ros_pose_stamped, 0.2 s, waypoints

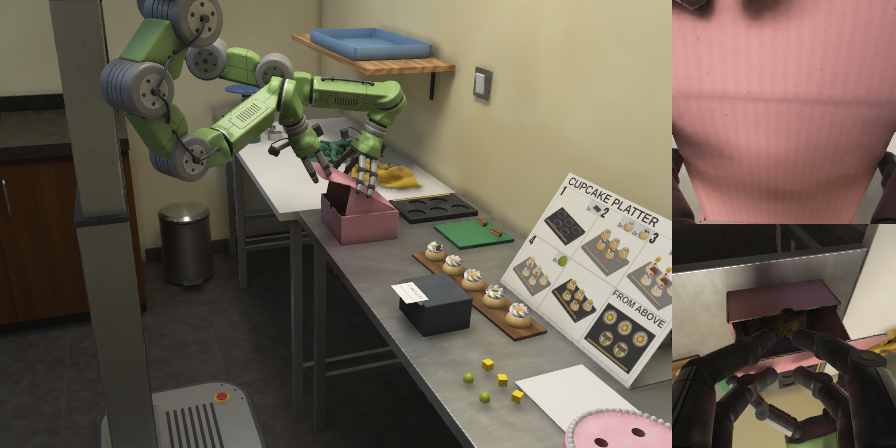R 419 -6 194, 45 22 -87, 0 97 24, 13, tips 18 -14 147, 18 14 146, -18 15 147, -18 -14 147. L 518 29 139, -42 0 -91, 0 100 0, 126, tips 18 89 136, 18 -98 132, -18 -92 135, -18 88 137. Base. Camera -58 -1480 724, 31 86 -40, 94 -33 2
right_pose: {position: {x: 0.4192, y: -0.0060, z: 0.1938}, orientation: {x: 0.026, y: 0.966, z: 0.119, w: 0.229}}
right_gripper: {position: 0.0127}
right_thumb: {thumb_x: 0.0184, thumb_y: -0.0143, thumb_z: 0.1466}
right_index: {index_x: 0.0184, index_y: 0.0144, index_z: 0.1462}
right_middle: {middle_x: -0.0184, middle_y: 0.0146, middle_z: 0.1469}
right_ring: {ring_x: -0.0184, ring_y: -0.0138, ring_z: 0.1467}
left_pose: {position: {x: 0.5179, y: 0.0290, z: 0.1391}, orientation: {x: 0.000, y: -0.976, z: 0.000, w: 0.216}}
left_gripper: {position: 0.1261}
left_thumb: {thumb_x: 0.0183, thumb_y: 0.0893, thumb_z: 0.1359}
left_index: {index_x: 0.0184, index_y: -0.0978, index_z: 0.1321}
left_middle: {middle_x: -0.0184, middle_y: -0.0920, middle_z: 0.1350}
left_ring: {ring_x: -0.0184, ring_y: 0.0881, ring_z: 0.1371}
base: {forward: 0.0000, left: 0.0000, turn_left: 0.000}

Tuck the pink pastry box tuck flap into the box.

right_pose: {position: {x: 0.4164, y: -0.0062, z: 0.1715}, orientation: {x: 0.028, y: 0.962, z: 0.118, w: 0.247}}
right_gripper: {position: 0.0128}
right_thumb: {thumb_x: 0.0184, thumb_y: -0.0140, thumb_z: 0.1466}
right_index: {index_x: 0.0184, index_y: 0.0147, index_z: 0.1463}
right_middle: {middle_x: -0.0184, middle_y: 0.0149, middle_z: 0.1466}
right_ring: {ring_x: -0.0184, ring_y: -0.0147, ring_z: 0.1467}
left_pose: {position: {x: 0.5181, y: 0.0290, z: 0.1395}, orientation: {x: 0.001, y: -0.976, z: -0.001, w: 0.216}}
left_thumb: {thumb_x: 0.0183, thumb_y: 0.0843, thumb_z: 0.1389}
left_index: {index_x: 0.0184, index_y: -0.0888, index_z: 0.1381}
left_middle: {middle_x: -0.0184, middle_y: -0.0800, middle_z: 0.1410}
left_ring: {ring_x: -0.0184, ring_y: 0.0791, ring_z: 0.1411}
base: {forward: 0.0001, left: -0.0001, turn_left: 0.000}
